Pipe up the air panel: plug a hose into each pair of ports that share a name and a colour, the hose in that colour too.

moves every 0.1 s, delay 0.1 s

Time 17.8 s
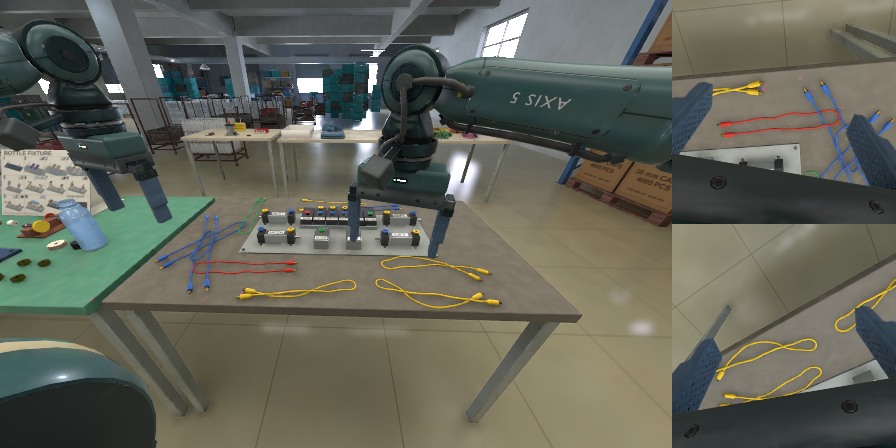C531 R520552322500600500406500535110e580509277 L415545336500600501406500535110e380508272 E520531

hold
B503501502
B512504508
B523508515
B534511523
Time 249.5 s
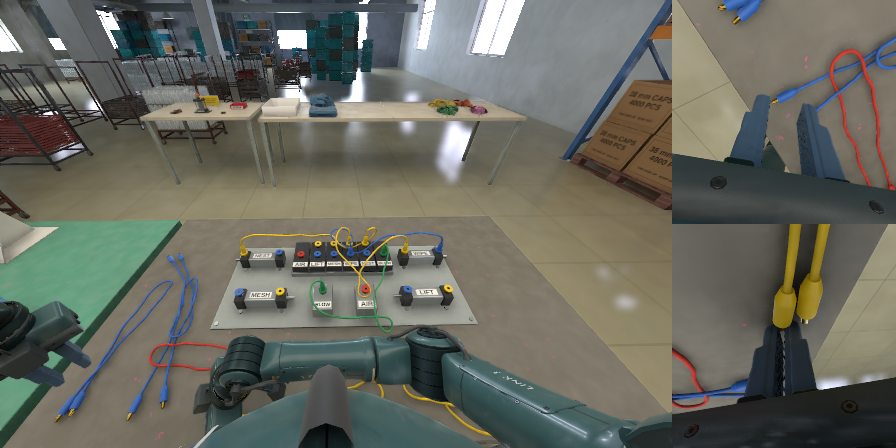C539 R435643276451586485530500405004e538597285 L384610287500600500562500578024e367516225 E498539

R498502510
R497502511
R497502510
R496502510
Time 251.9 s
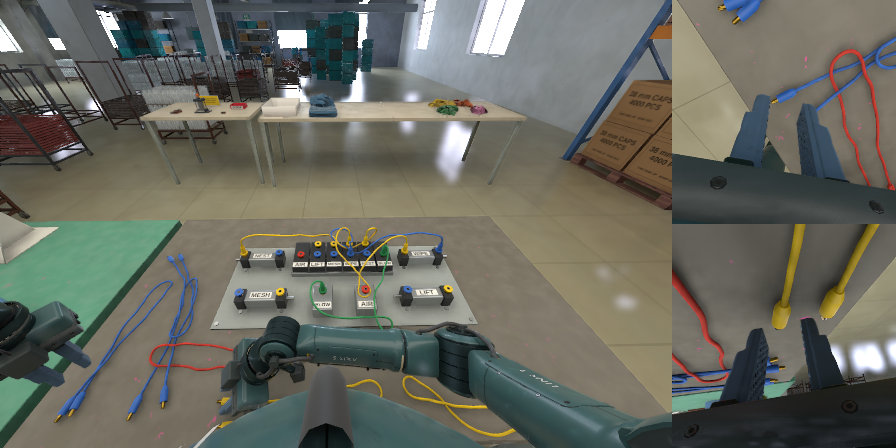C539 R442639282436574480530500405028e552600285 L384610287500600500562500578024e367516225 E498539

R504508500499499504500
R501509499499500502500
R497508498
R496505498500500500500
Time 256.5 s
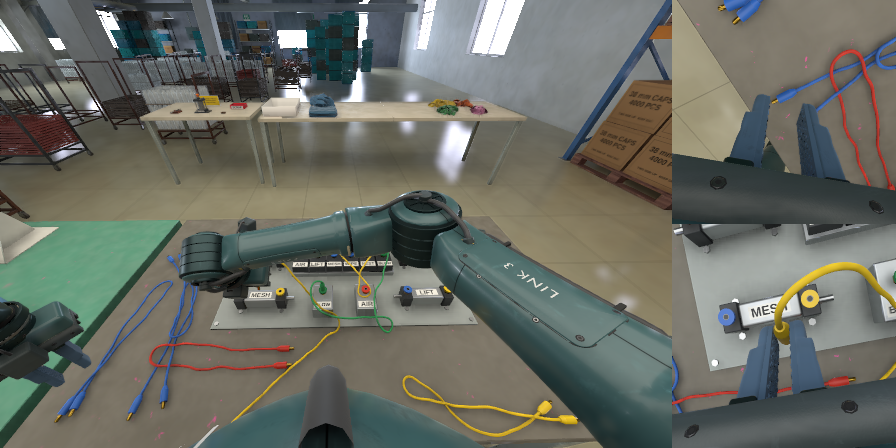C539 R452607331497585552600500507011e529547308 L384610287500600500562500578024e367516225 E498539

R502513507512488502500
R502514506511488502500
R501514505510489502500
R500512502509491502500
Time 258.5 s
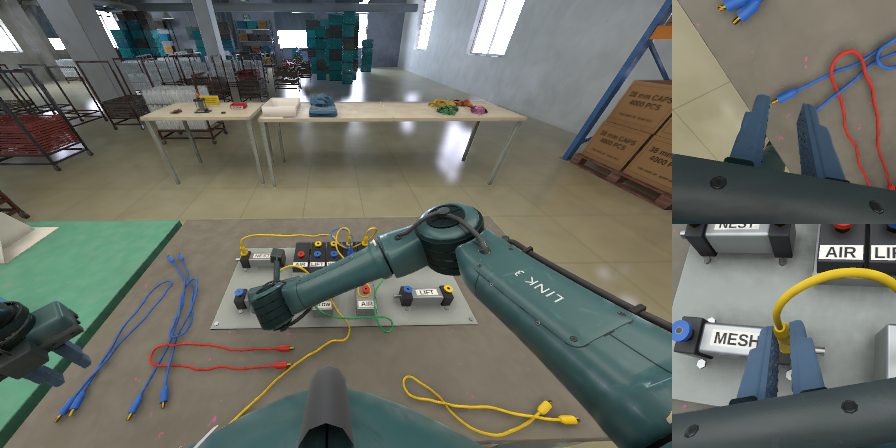C539 R460624339478570568595500531011e540555310 L384610287500600500562500578024e367516225 E498539

R500513500
R500513500
hold
hold
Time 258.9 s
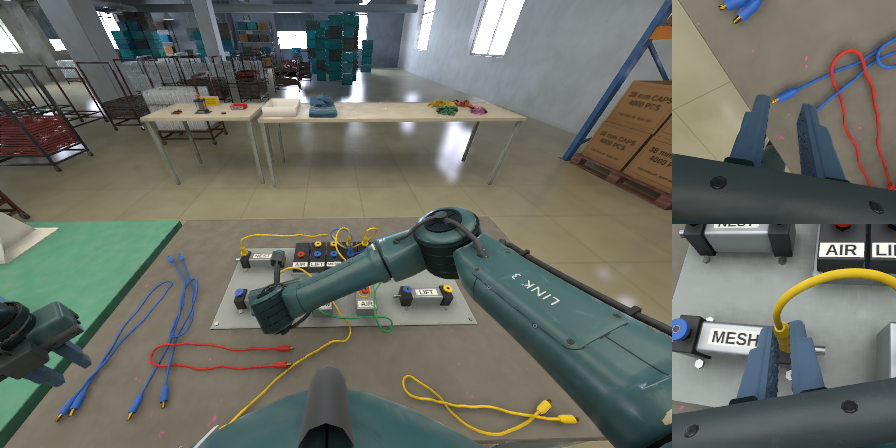C539 R460625339478569569595500531011e540556310 L384610287500600500562500578024e367516226 E498539

R500514501497500500500
R500519501
R500522501
R500525501
R500521501495499499500
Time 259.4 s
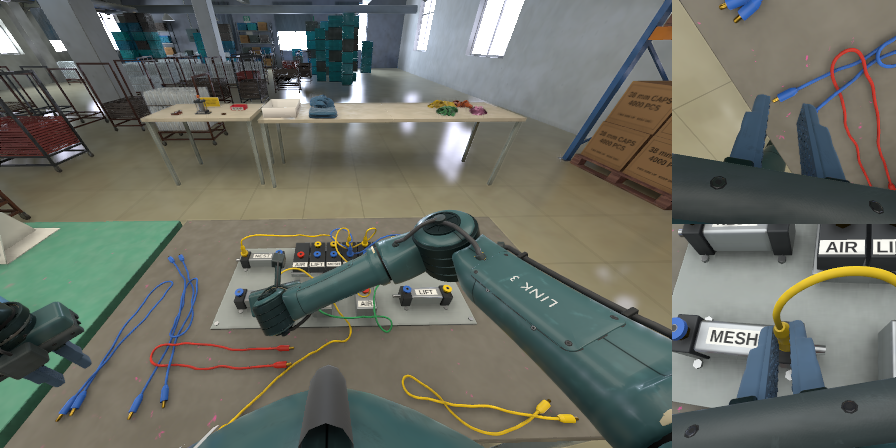C539 R460627340478568570595500530011e540558310 L384610287500600500562500578024e367516226 E498539

R500521501492499498500
R500521502490499497500
R500520502489500496500
R500513501494500498500e498498500
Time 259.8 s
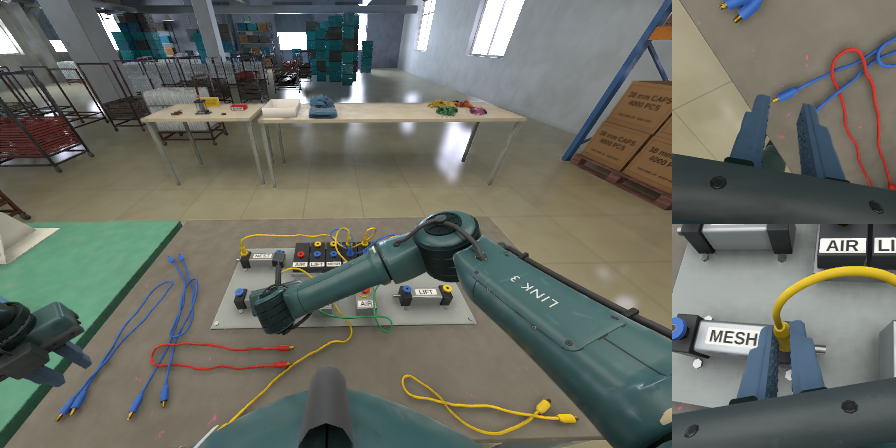C539 R459627340478571567595501531011e540557311 L384610287500600500562500578024e367516226 E498539

R500506500500500500500
R500501500502499500500
R500498500
R499497500500500500500
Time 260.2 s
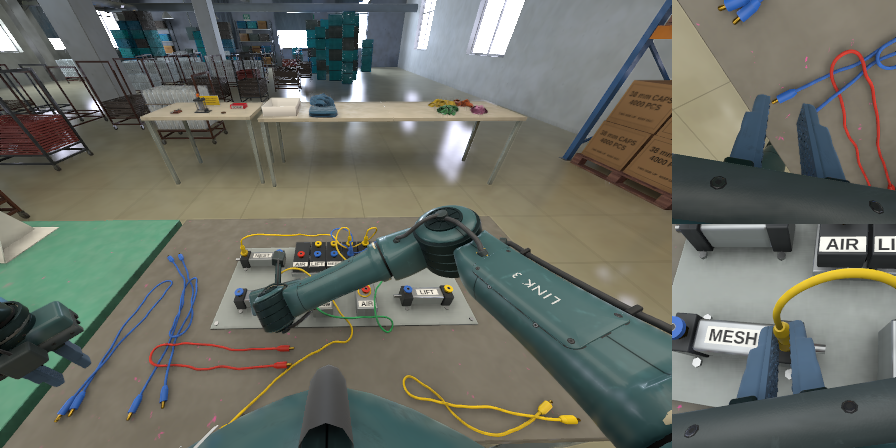C539 R460626339478570567595500531011e540555310 L385610287500600500562500578024e368516225 E498539

hold
hold
R500499500
R500501501501500500513
hold
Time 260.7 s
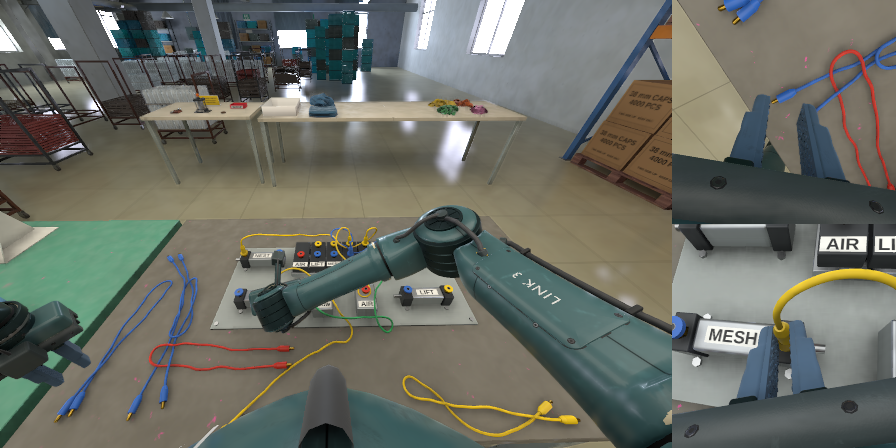C539 R460626339478571567595500531011e540555310 L384609287500600500562500578024e368516225 E498539

hold
hold
R500500498
R501496497
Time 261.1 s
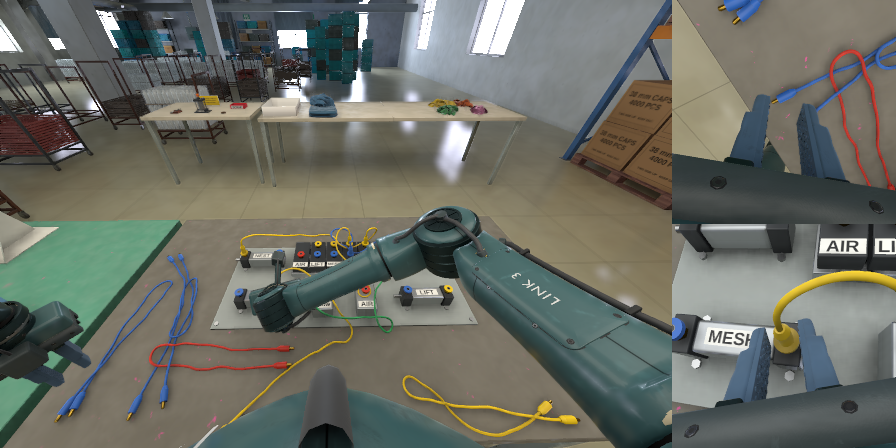C539 R460626339478570568595500531024e540556310 L384610287500600500562500578024e367516225 E498539

R502491495
R503484492
R503479490499501500497
R502478492496505499497
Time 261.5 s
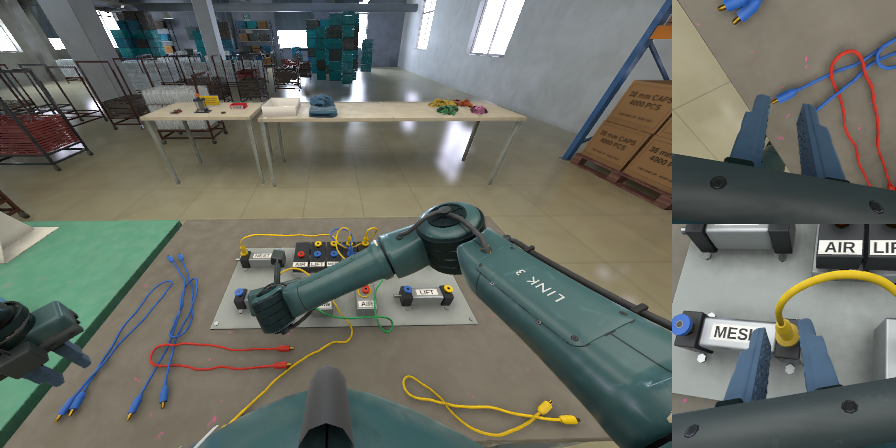C539 R461621337478570568595500531024e542552311 L384610287500600500562500578024e367516225 E498539

R499479493492509498500
R497481490490512498500
R497482487489513498500
R496484482489513498500e484491497
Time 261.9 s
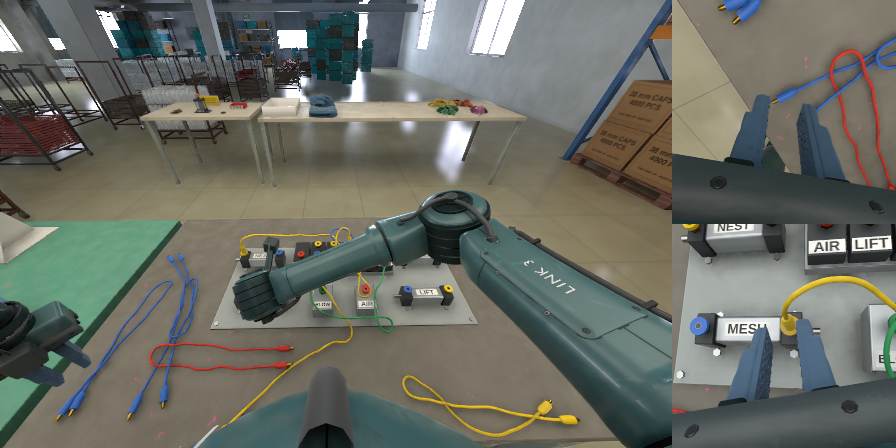C539 R461612332489578561599501517021e538548311 L385610287500600500562500578024e368516225 E498539

R495486478489513498500e483493496
R493490475489513499500
R493493472488514500500
R493495470488514501500
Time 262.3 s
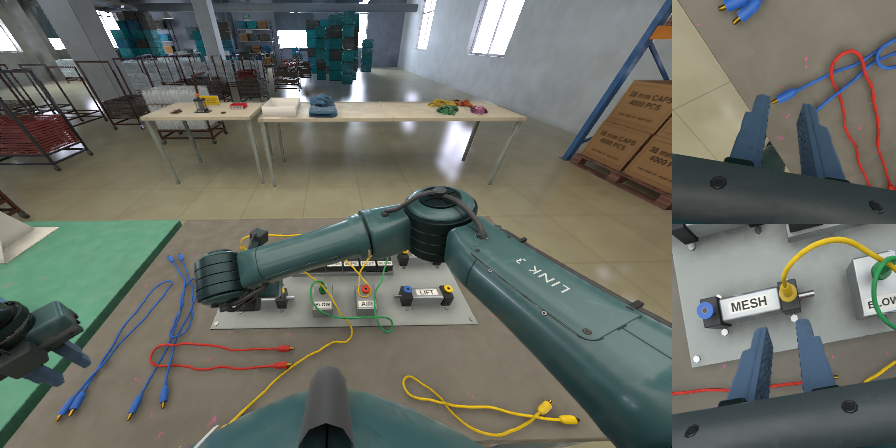C539 R458607323501588547600500497021e530547309 L385610287500600500562500578024e368516225 E498539

R492497469489513501500
R491499467489513502500
R491500466489513502500
R491500466489513503500
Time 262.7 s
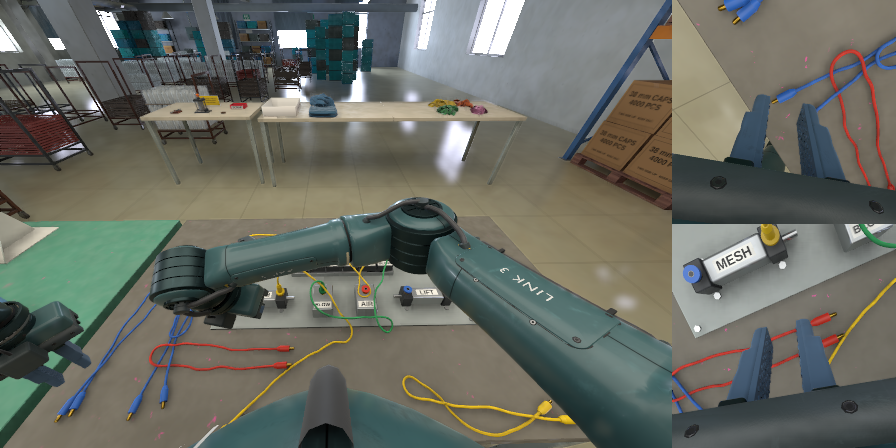C539 R455605309507595530597500477021e524551306 L385610287500600500562500578024e368516225 E498539

R492501466489513504500
R492502466489513504500
R491503467489513504500
R492505469490513505500
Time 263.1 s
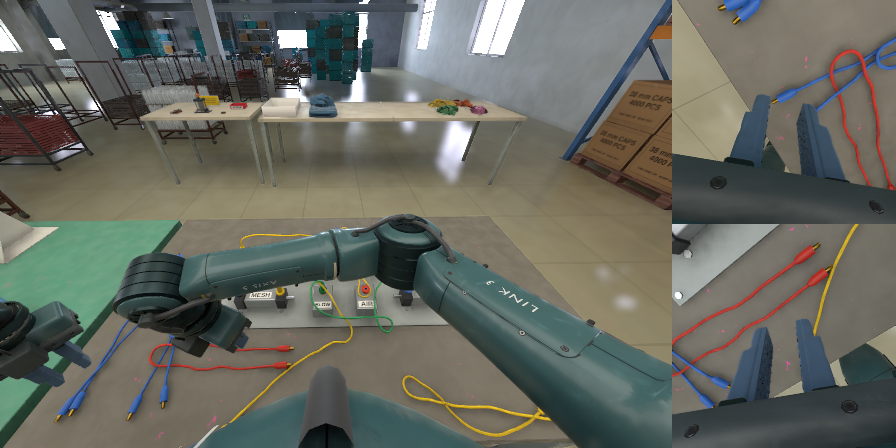C539 R451606294506599513591500458021e521556303 L384610287500600500562500578024e367516225 E498539

R492509470490513506500
R493514472490513506500
R494518475490513507500
R495523478491513507500
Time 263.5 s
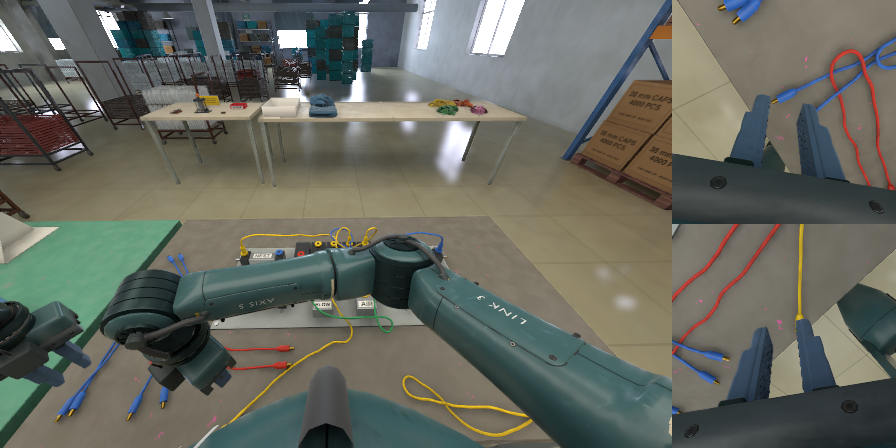C539 R447610281498600497581500441021e522565301 L385610287500600500562500578024e368516225 E498539

R496528482492513507500
R496531486493512507500
R498531490493511507500
R499528494494509507500
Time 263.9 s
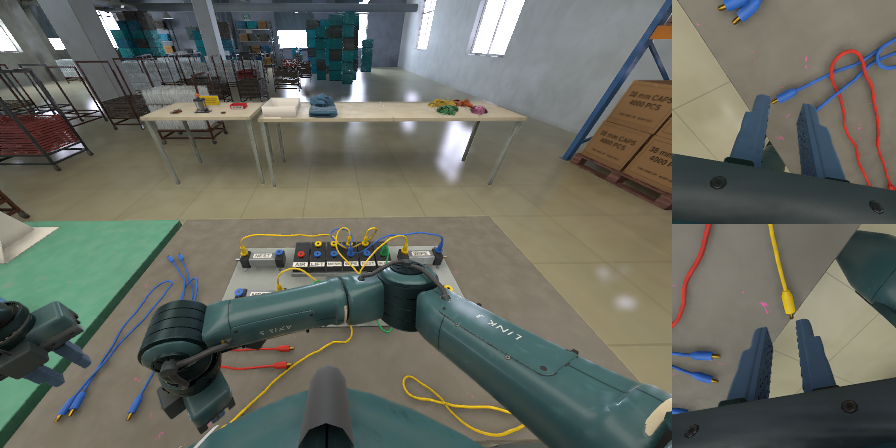C539 R446623274486598487568500427021e528576298 L385610287500600500562500578024e368516225 E498539

R500525498496507505500
R500514499498504503500
R500505500
hold
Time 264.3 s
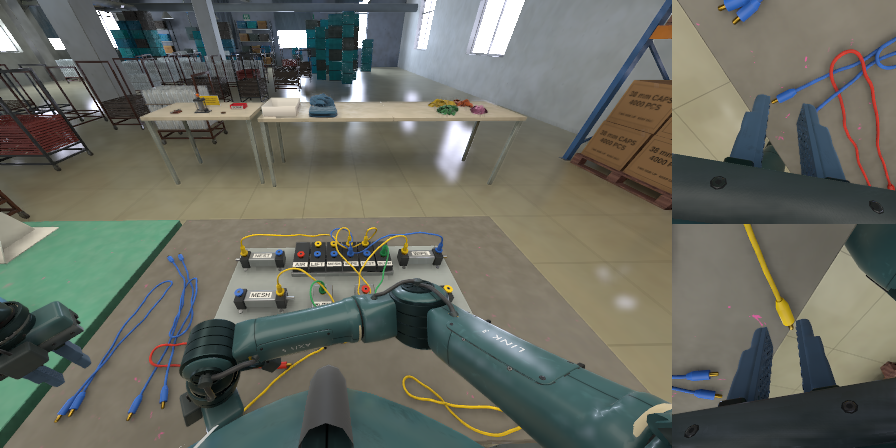C539 R445631273478596483561500421021e532581297 L384610287500600500562500578024e367516225 E498539

R500500500
hold
R499501499497499503500
R497504499494498507500
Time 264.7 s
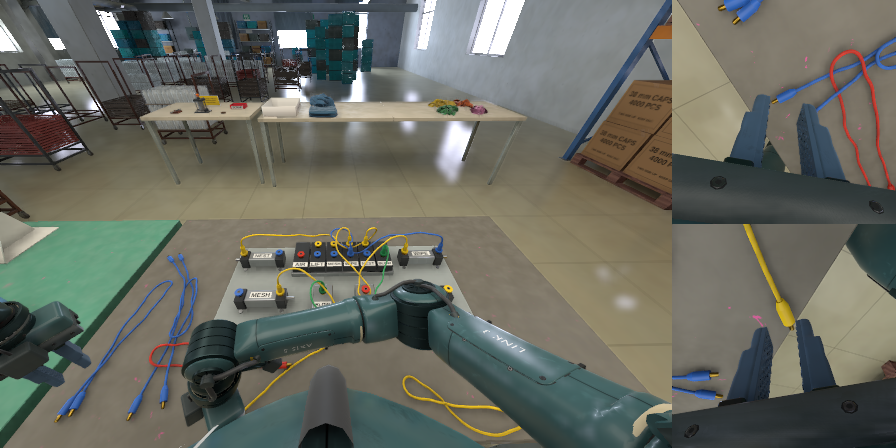C539 R445631273477595482562500421021e532582297 L385610287500600500562500578024e368516225 E498539

R497506499492498509500
R497506498491497511500
R497507497490497512500
R497508497489497512500
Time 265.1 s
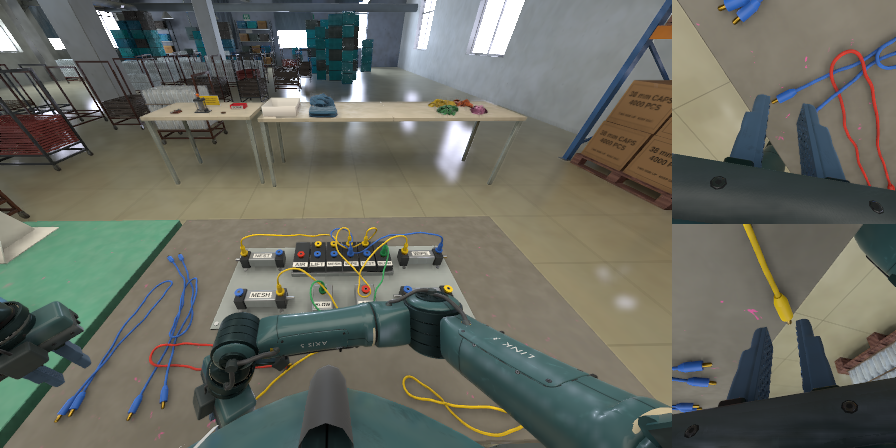C539 R444634272463587468565500424021e540588294 L385610287500600500562500578024e368516225 E498539

R497508498489497512500
R498509498490497512500
R498509498492497510500
R498510498493498507500
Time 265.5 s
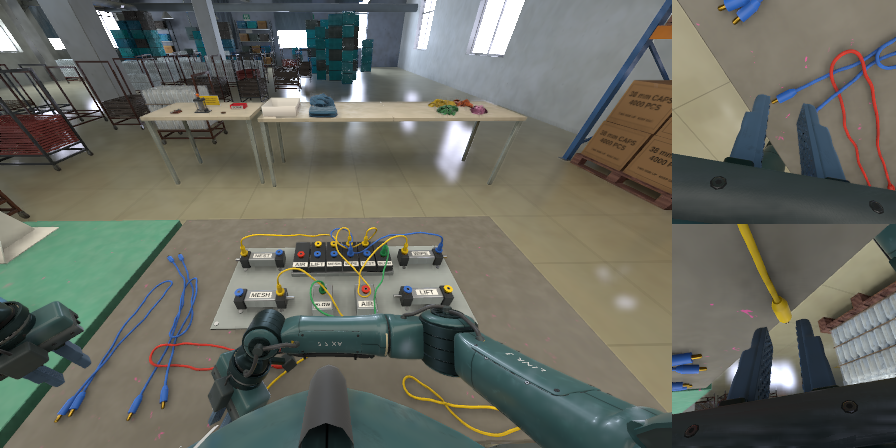C539 R443638271451574454569500427021e545594290 L384610287500600500562500578024e367516225 E498539

R499511499496499504500
R500512499
R499510498
R497507498
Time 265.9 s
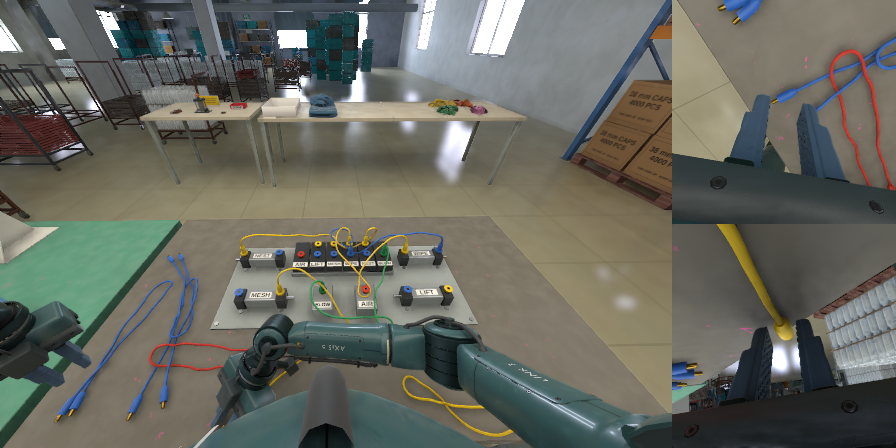C539 R442642270449571451569500428021e545596287 L384610287500600500562500578024e367516225 E498539

R498504499500500500500
hold
R498503499500500500479
hold
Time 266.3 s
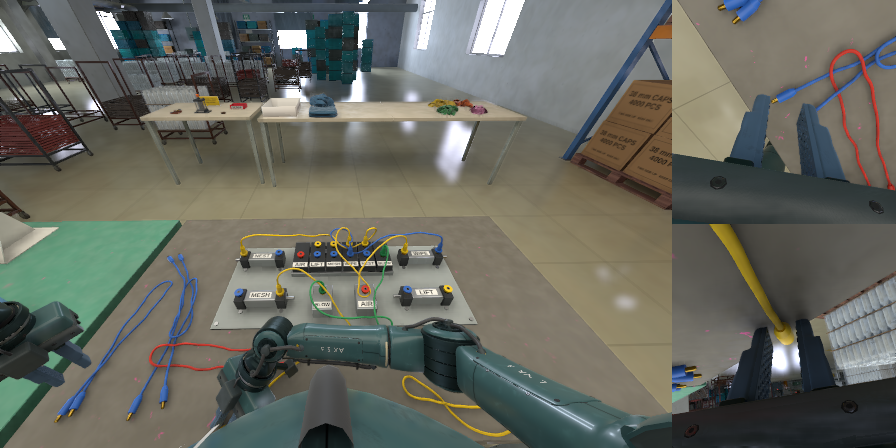C539 R442642270449571451569500428019e545597287 L384610287500600500562500578024e367516225 E498539

hold
hold
hold
hold
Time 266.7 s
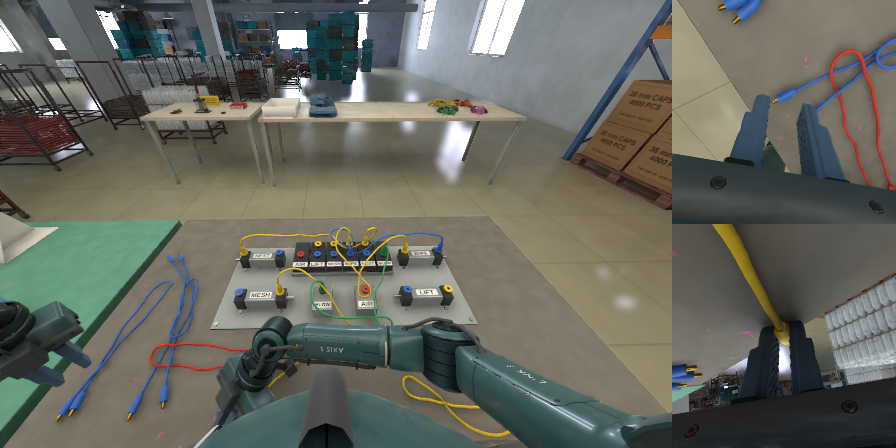C539 R441642270449570451569500428010e544597287 L384610287500600500562500578024e367516225 E498539

hold
hold
R500490500
R501475501
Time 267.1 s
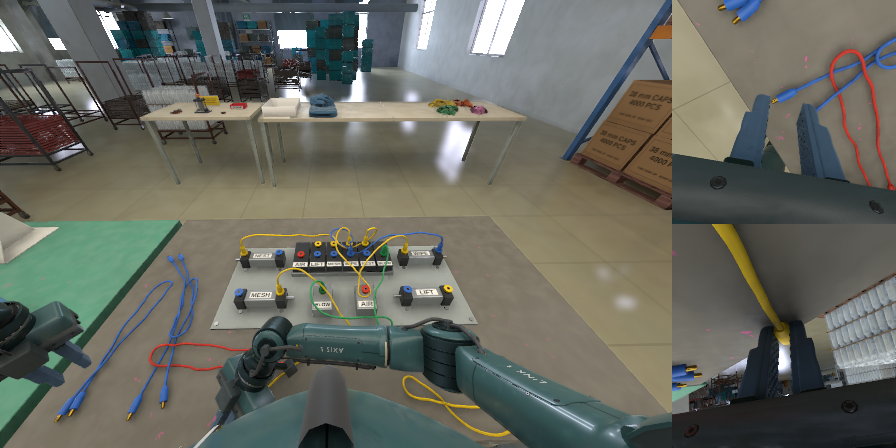C539 R442641270449571451569500428011e545596288 L384610287500600500562500578024e367516225 E498539

R502460505
R504454510501499499500
R506452517504498495500
R508455522507496492500
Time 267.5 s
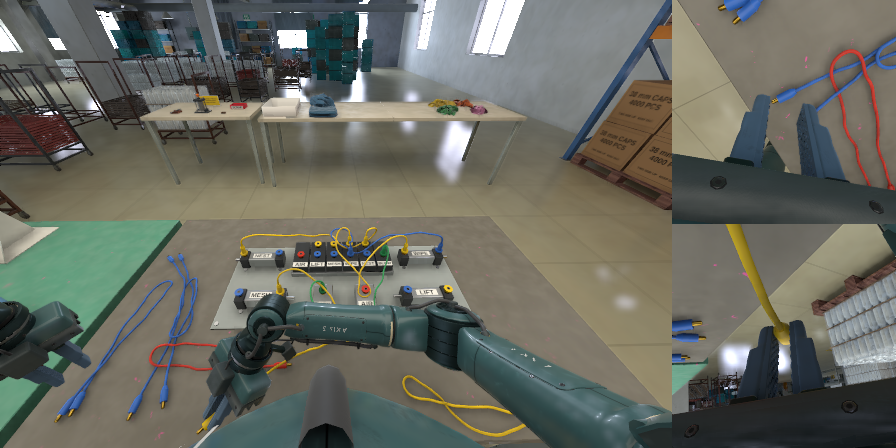C539 R443622275452574453570500429011e545588295 L384610287500600500562500578024e367516225 E498539

R510459528510495490500
R512464535512494489500
R515471541513494488500
R517476546513494488500
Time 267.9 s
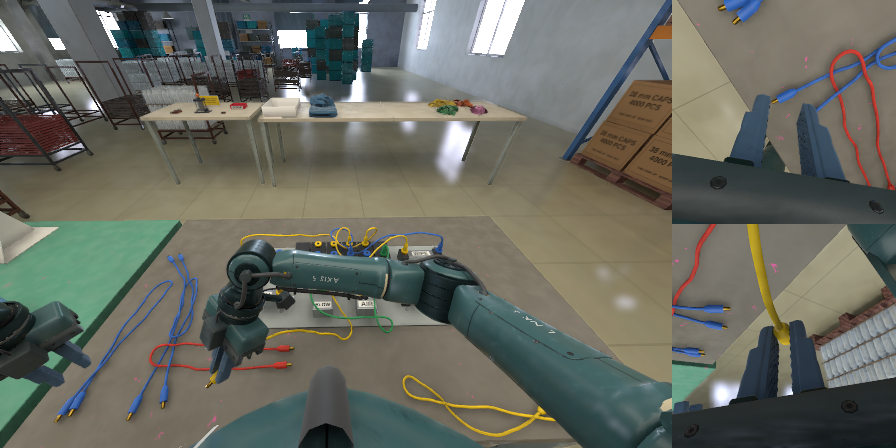C539 R449607289468587463576500435011e541571305 L384610287500600500562500578024e368516225 E498539

R519483549514494489500
R520489551514495490500
R520495552513495490500
R520498553513495490500
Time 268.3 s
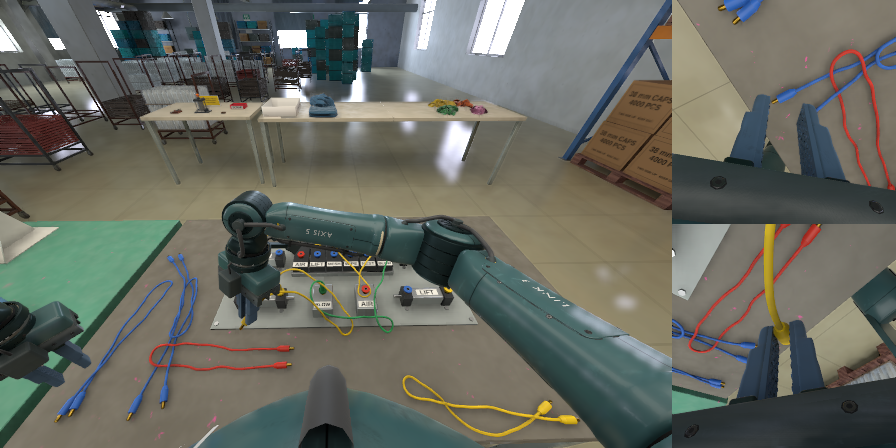C539 R458601311486597480581500441011e539557309 L384610287500600500562500578024e367516225 E498539

R519499553514495491500
R520500553514495492500
R520500553514494492500
R520500553514494492500
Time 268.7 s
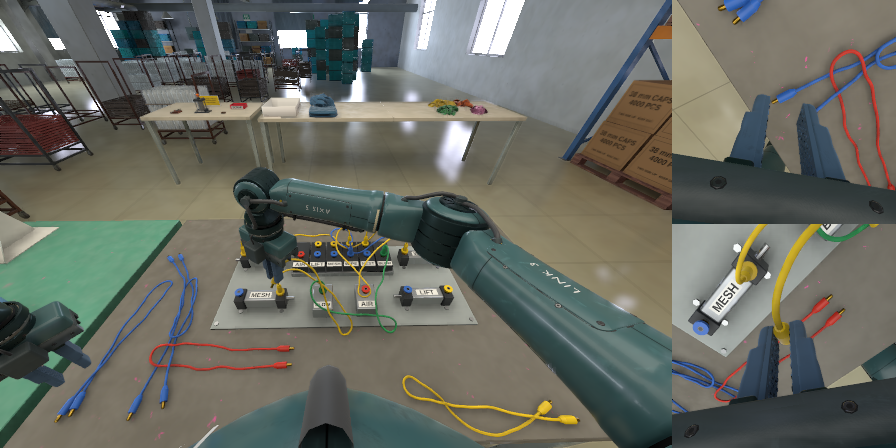C539 R466601334500600499586500448011e538549311 L384610287500600500562500578024e367516225 E498539

R520500553514495492500
R520501553515495492500
R520503552516494492500
R519505550516494492500
